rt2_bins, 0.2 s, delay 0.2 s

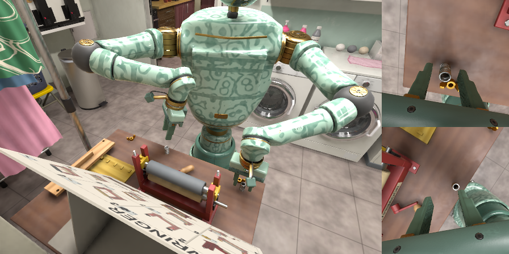R 338 -204 143, 5 -26 -96, -92 -40 6, 41. L 455 80 32, 0 1 -100, -34 -94 -1, 41. Base. Camera 868 -64 619, -77 -8 -64, -11 99 1

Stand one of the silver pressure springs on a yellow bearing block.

0 124 128 115 126 126 120 160 127 128 128 128 128 128 160 128 128 128
